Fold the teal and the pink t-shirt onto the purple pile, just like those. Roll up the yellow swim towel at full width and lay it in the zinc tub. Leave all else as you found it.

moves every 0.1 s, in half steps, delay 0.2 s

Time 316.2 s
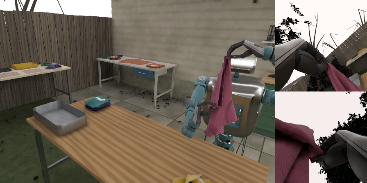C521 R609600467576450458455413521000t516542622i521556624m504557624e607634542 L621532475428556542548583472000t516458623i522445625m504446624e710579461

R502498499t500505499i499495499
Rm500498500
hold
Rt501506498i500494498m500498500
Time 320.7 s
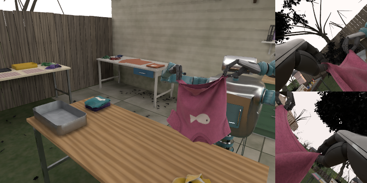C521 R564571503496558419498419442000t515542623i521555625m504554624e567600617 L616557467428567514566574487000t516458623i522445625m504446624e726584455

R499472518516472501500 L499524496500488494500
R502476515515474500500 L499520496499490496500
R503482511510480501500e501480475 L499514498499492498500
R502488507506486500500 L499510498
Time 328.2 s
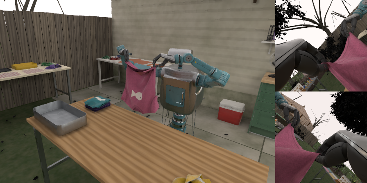C521 R483564594515570431515429431000t515542623i521555625m504554624e484595694 L535564551430571506571570495000t516458623i522445625m504446624e648582543

hold
hold
hold
hold
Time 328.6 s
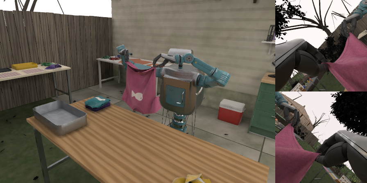C521 R483564594515571431515429431000t515542623i521555625m504554624e484595694 L535564551430571506571570495000t516458623i522445625m504446624e648582543

hold
hold
hold
hold
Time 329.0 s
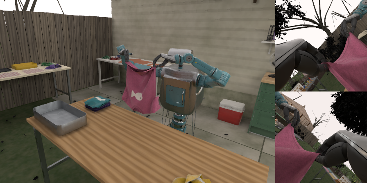C521 R483564594515570431515429431000t515542623i521555625m504554624e484595694 L535564551430571506571570495000t516458623i522445625m504446624e648582543

hold
hold
hold
hold
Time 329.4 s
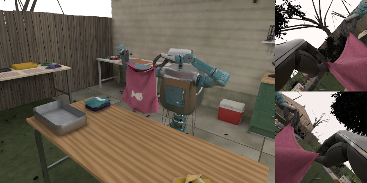C521 R483564594515570431515429431000t515542623i521555625m504554624e484595694 L535564551430571506571570495000t516458623i522445625m504446624e648582543

hold
hold
hold
hold
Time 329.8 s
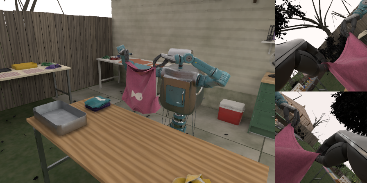C521 R483564594515571431515429431000t515542623i521555625m504554624e484595694 L535564551430571506571570495000t516458623i522445625m504446624e648582543

hold
R507502504 L508500502
R515504506502498501500 L515502506
R524504511 L526504512501502498500
R531506515502496501500 L533508516499504498500
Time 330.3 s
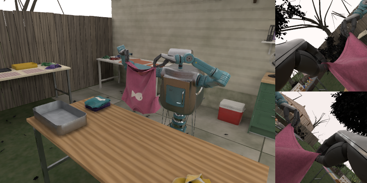C521 R484564595516571431516429431000t515542623i521555625m504554624e484595695 L536564552430571506571570495000t516458623i522445625m504446624e650582543

R537508522502496501500 L540508518499504498500
R541508523504494501500 L542508521499504496500
R542508521 L544508521
R542510521504496501500 L544510521501504496500
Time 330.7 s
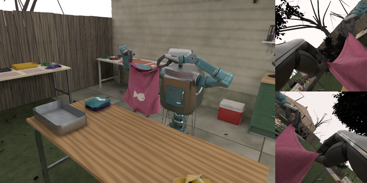C521 R492566599517572433518431430000t515542623i521555625m504554624e484596700 L544566556431573507572569492000t516458623i522445625m504446624e656583543

R541510523504494501500 L546510520501504496500
R544508521504494499500 L544508519499504496500e540504506
R544508521504494499500 L544508521
R543508523 L544508521499504496500
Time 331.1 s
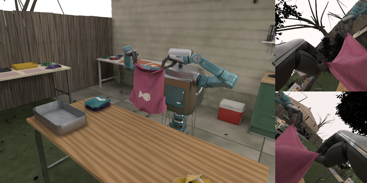C521 R501568603519574435521433429000t515542623i521555625m504554624e485597704 L554568560433574508574567491000t516458623i522445625m504446624e665585544

R541508523504496501500 L544510519
R542510521504494501500 L544510519501504496500
R542510521504494501500e506498516 L544510521501504496500
R542508521504494501500e507496519 L544508521499504496500
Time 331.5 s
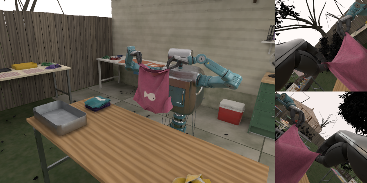C521 R510570608521576438524434428000t515542623i521555625m504554624e485597708 L563570564435576510575565489000t516458623i522445625m504446624e673587545

R543508523 L544508521499504496500
R544510521504496501500 L544510519499504496500
R542508521504494501500 L544508519
R542508521 L544508521499504498500
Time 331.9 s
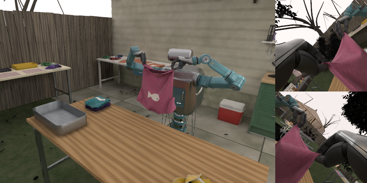C521 R519572613522577440526436428000t515542623i521555625m504554624e486596711 L573572569437577511576563487000t516458623i522445625m504446624e679590547

R538506520502496501500 L539508518499504496500e533506514
R532506518502496501500 L533508514
R523504513502496501500 L526506512501502498500
R515504506 L516504509
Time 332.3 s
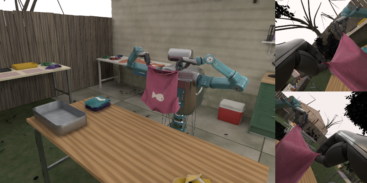C521 R527573617523578442529438427000t515542623i521555625m504554624e487596714 L581573572439579512577562485000t516458623i522445625m504446624e687592550

R508502502 L508502502
L502500501
hold
hold
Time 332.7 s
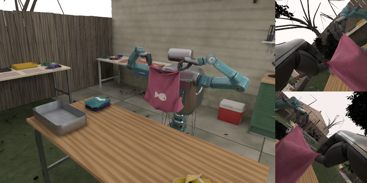C521 R530574618523579443530438427000t515542623i521555625m504554624e487596714 L583574574439579512577562484000t516458623i522445625m504446624e688593551

hold
hold
hold
hold
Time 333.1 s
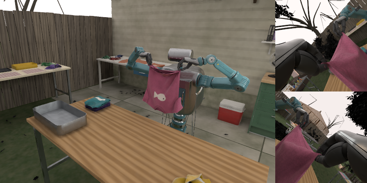C521 R530574618524579443530438427000t515542623i521555625m504554624e487596714 L583574574440579512577562484000t516458623i522445625m504446624e688593550

hold
hold
hold
hold
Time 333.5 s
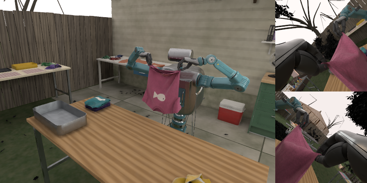C521 R530574618524579443530438427000t515542623i521555625m504554624e487596714 L583574574440579512577562484000t516458623i522445625m504446624e688593550

hold
hold
hold
hold
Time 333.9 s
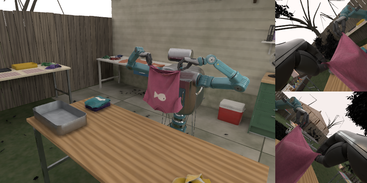C521 R530574618524579443530438427000t515542623i521555625m504554624e487596714 L583574574440579512577562484000t516458623i522445625m504446624e688593550

hold
hold
hold
hold
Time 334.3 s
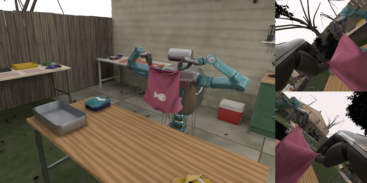C521 R530574618524579443530438427000t515542623i521555625m504554624e487596714 L583574574440579512577562484000t516458623i522445625m504446624e688593550

hold
hold
hold
hold
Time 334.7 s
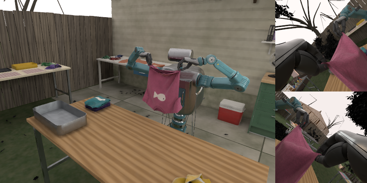C521 R530574618524579443530438427000t515542623i521555625m504554624e487596714 L583574574440579512577562484000t516458623i522445625m504446624e688593550

hold
hold
hold
hold
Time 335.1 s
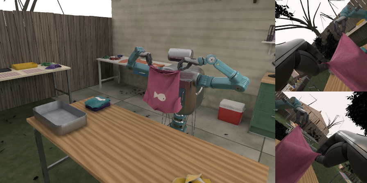C521 R530574618524579443530438427000t515542623i521555625m504554624e487596714 L583574574440579512577562484000t516458623i522445625m504446624e688593550

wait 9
R500512500502500501500 L500512500501500498500
R500528500504498501500 L500528500499500496500
R501546498506498502500 L498546499499502496500
R499562498506498502500 L497560497497502495500
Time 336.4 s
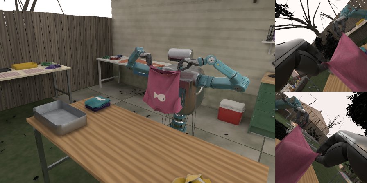C521 R530577618524579444530439427000t515542623i521555625m504554624e487597715 L583577574441580512578560484000t516458623i522445625m504446624e689593551

R497572495505498504500 L497572497498502493500
R495576494507498504500 L497576495498502493500
R495576494 L495578494500500494500
R494574492506500502500 L494576492500500494500
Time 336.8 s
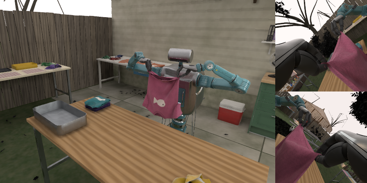C521 R529591617523582448533443425000t515542623i521555625m504554624e488601718 L583591573444582512580557482000t516458623i522445625m504446624e692598552

R494572492 L492570491
R493570489 L491568489
R488566486 L488566486
R481562480 L483564478
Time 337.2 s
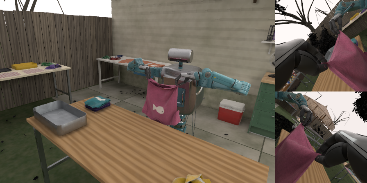C521 R528607615522584450533445423000t515542623i521555625m504554624e489605722 L581606571446584512582555482000t516458623i522445625m504446624e694603552

R476560470 L477562470
R472560462498500499500e492510485 L472558462499500502500
R465558456496502499500e490514476 L465556456501498502500e477508485
R459554455 L462556453501498502500
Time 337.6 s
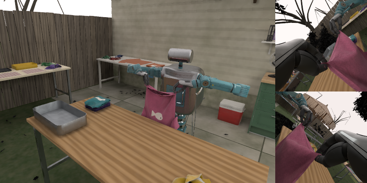C521 R522621608522583449533444424000t515542623i521555625m504554624e488609720 L576621564446583512581556482000t516458623i522445625m504446624e692606551

R458554452498502499500 L460554451499498502500
R458554450 L460554451499498502500
R462556453498502499500 L462554451
R463556456 L464554454499498502500
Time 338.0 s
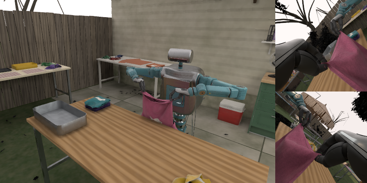C521 R514631599523582448532443424000t515542623i521555625m504554624e486614712 L568631555445582512581557483000t516458623i522445625m504446624e685609547

R463554456 L465554456
R465554456500504500500 L465556456500498500500
R464554458 L465556456500496500500
R464554458499504502500e501528463 L464554458
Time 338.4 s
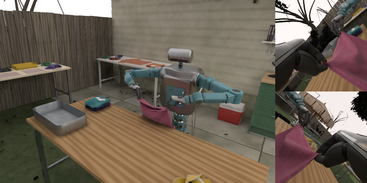C521 R507643590522582447531442424000t515542623i521555625m504554624e485621704 L560643546444582511580557484000t516458623i522445625m504446624e677616544

R464554458e502528459 L464552458500496500500
R464554458500504500500 L465554456
R465554456 L465554456e455536497
R465552456 L465554456498498499500e452534498
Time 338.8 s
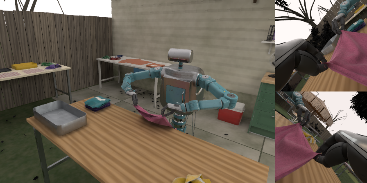C521 R499655581521582446529442424000t515542623i521555625m504554624e485628695 L553655537444582511581557486000t516458623i522445625m504446624e668624542

R465554456 L465554456e451538502
R464554458 L465554456e446542505
R464554458 L465552456e443538508
R463554456 L465554456e436536510
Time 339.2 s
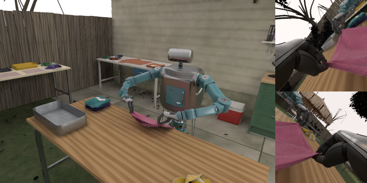C521 R492666571521582446529442424000t515542623i521555625m504554624e488637684 L545666527444582510581557486000t516458623i522445625m504446624e657632542

R463554456 L465554456e431532515
R465552456 L465554456e424526517
R468546461 L468548459500498500500e423518519
R472540469 L475542465
